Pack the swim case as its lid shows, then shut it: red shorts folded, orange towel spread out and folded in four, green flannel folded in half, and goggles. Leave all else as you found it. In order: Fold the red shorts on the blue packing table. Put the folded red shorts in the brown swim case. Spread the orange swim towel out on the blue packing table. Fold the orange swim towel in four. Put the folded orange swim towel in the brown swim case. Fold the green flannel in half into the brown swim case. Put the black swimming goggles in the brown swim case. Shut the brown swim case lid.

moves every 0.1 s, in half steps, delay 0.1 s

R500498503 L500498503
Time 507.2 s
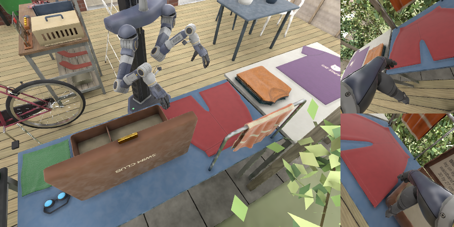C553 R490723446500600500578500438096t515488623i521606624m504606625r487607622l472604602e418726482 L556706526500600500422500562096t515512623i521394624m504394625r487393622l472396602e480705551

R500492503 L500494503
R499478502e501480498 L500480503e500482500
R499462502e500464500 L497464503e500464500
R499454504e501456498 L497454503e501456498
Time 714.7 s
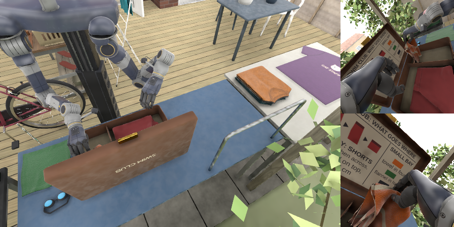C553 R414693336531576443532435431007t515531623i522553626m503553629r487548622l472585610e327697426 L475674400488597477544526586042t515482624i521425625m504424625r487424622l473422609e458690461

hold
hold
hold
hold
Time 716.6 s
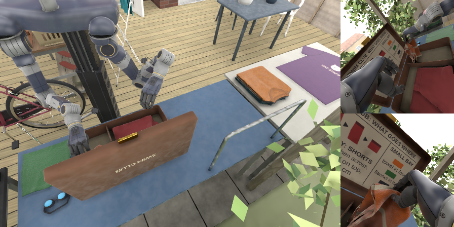C553 R414693336531576443532435430007t515531623i522553626m503553629r487548622l472585610e327697426 L475674400488597477544526586042t515482624i521425625m504424625r487424622l473422609e458690461

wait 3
R501488496
R504476488
R507478482498500499500
R508484481
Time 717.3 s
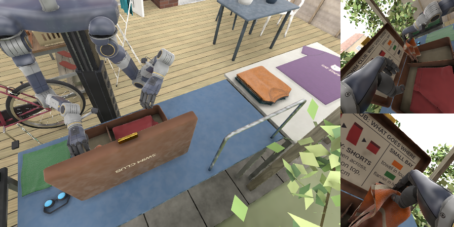C553 R415690334531576443531435431007t515531623i522553626m503553629r487548622l472585610e329696422 L475674400488597477544526586042t515482624i521425625m504424625r487424622l473422609e458690461

R510490478497500497500
R513496472
R516500467
R516498467498500499500
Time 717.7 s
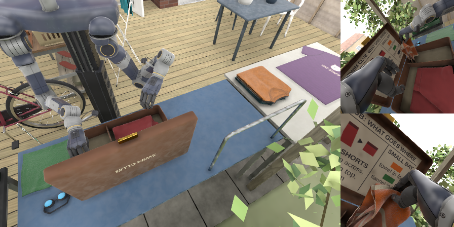C553 R418689328532575442531434431007t515531623i522553626m503553629r487548622l472585610e332693417 L475674400488597477544526586042t515482624i521425625m504424625r487424622l473422609e458690461

R511498473
R507502482
R502510491497500497500
R498518499
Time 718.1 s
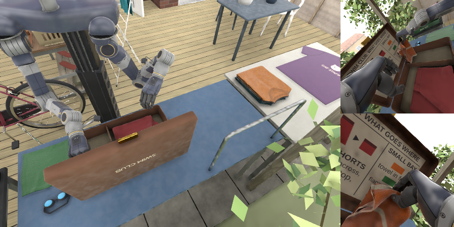C553 R421690322532575442531434432007t515531623i522553626m503553629r487548622l472585610e335692414 L475674400488597477544526586042t515482624i521425625m504424625r487424622l473422609e458690461

R497524503
R498520506
R495512509502500501500
R491504514
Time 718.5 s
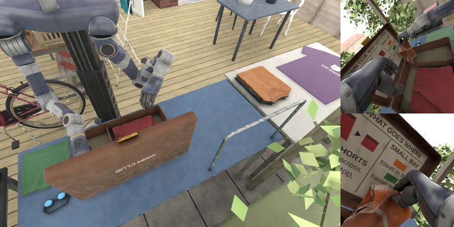C553 R421695322533574442530433432007t515531623i522553626m502553629r487548622l472585610e334693416 L475674400488597477544526586042t515482624i521425625m504424625r487424622l473422609e458690461

R487500523502500501500
R482498532502500501500
R479498535502500501500
R480498538504500501500
